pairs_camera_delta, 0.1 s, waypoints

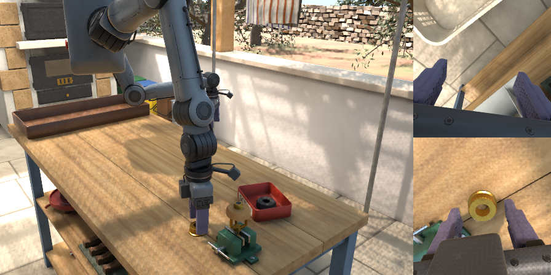R -20 210 952, -1 93 36, -26 -35 90, 62. L 34 -75 1846, 8 94 32, -30 33 -90, 94. Camera 1370, 1 -93 -36

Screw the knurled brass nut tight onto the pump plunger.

R: position x=-1 y=+6 z=+2 rotation rx=-0.1 ry=+0.1 rz=+0.0 grip=-1 | L: position x=+0 y=-1 z=+0 rotation rx=+0.0 ry=-0.3 rz=-0.1
